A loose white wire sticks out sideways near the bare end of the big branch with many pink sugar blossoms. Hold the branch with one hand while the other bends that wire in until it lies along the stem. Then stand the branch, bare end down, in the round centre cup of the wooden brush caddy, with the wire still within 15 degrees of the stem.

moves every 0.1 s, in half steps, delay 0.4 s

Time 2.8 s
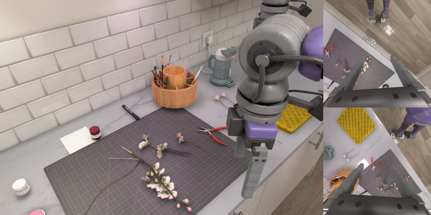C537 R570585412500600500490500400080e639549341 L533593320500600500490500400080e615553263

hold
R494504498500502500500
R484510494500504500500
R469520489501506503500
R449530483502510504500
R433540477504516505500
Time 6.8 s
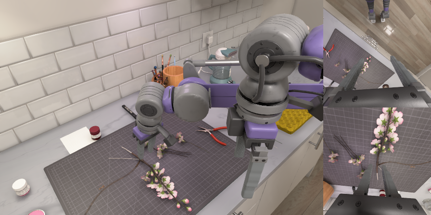C537 R479643379484597518425500433028e591573349 L533593320500600500490500400080e615553263

R500536500
R500524500
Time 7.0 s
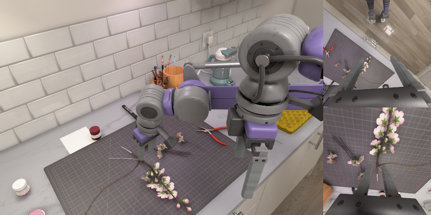C537 R479645379484597518425500433028e591573349 L533593320500600500490500400080e615553263

R500516500
hold
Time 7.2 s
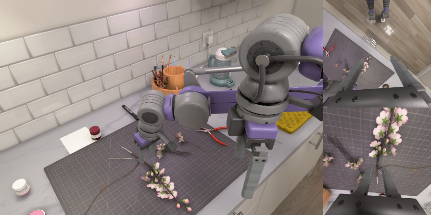C537 R479650379483597518426500433028e591574349 L533593320500600500490500400080e615553263

hold
R500500500500500500472
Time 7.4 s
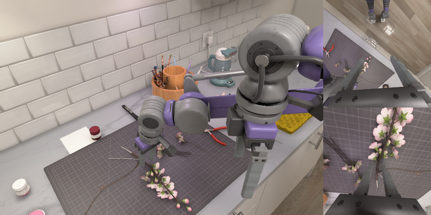C537 R479654379483597518426500433028e590574349 L533593320500600500490500400080e615553263

hold
hold
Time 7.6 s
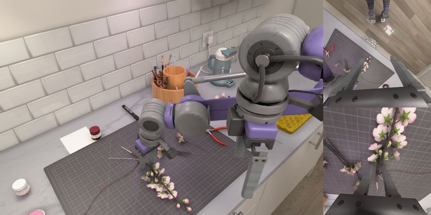C537 R479656379483597518426499433028e590574349 L533593320500600500490500400080e615553263

hold
hold
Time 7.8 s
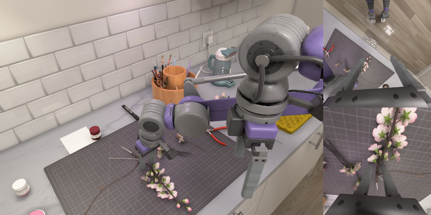C537 R479656379483597518426500433028e590575349 L533593320500600500490500400080e615553263

hold
hold
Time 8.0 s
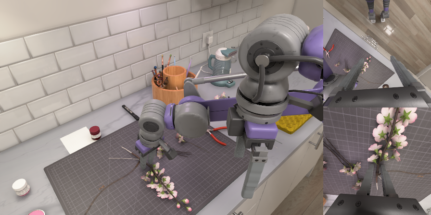C537 R479656379483597518426499433014e590575349 L533593320500600500490500400080e615553263

hold
R506488499498502499500 L499502504504502501500
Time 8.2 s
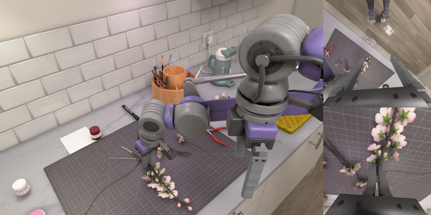C537 R479656379483597518426500433006e590575349 L533593320500600500490500400080e615553263

R509474497497506498500 L502502508509504501500
R518456495495510497500 L503504514515506503500
R526442493493516496500 L501508520521508504500
R532434492490522493500 L501510527528510505500
R536438490487526491500 L500510532533512505500
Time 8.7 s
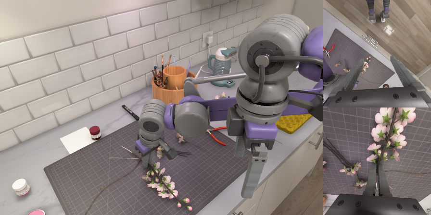C537 R479655379484597517426499433006e590574349 L533593320500600501490501401080e616553263

R536446490485528490500 L501510534534514506500
R537454488485532490500 L502510533534512506500
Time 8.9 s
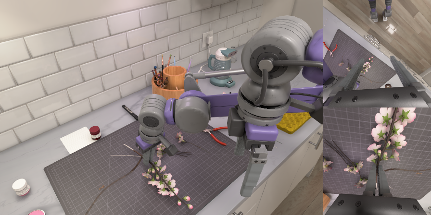C537 R481651379485598516423499436006e591573349 L533593321499600506488506401080e617553262

R536458490484532487500 L504508534534512506500
R536458490484532487500 L504508534534514506500
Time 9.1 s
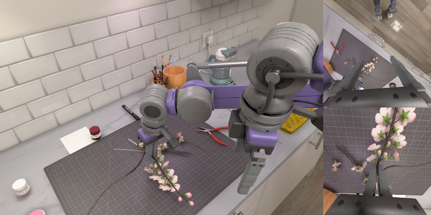C537 R484644378489598514419499442006e593571349 L533594324498599516484515403080e620552259

R534458489483532489500 L502508533534514506500
R535460487483534489500 L503508531533514505500
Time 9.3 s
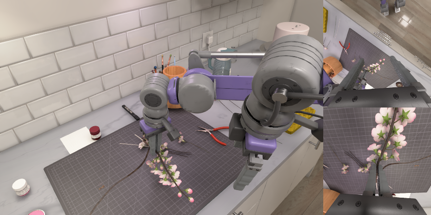C537 R488638377494599510413499451006e594571350 L533596328496596528478527406080e623551257

R537458488483534489500 L503506531533512505500
R536458490485532490500 L503506531534512506500
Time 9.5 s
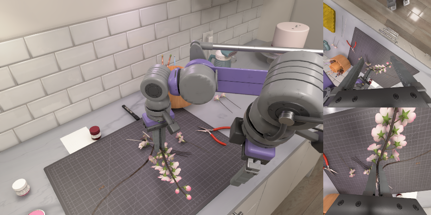C537 R492633376499600505408501462006e594570350 L534596331496591540474538411080e626550255

R534458489485532490500 L503506531534514506500
R533458486483532489500 L504506529534514506500
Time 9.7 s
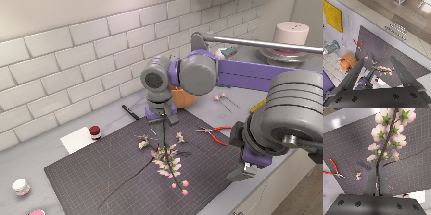C537 R496629375503600499404503473006e595570351 L534597335496586552468548418080e628550253

R532458488483532489500 L504506529534512506500
R532458488483532489500 L506506531533512505500
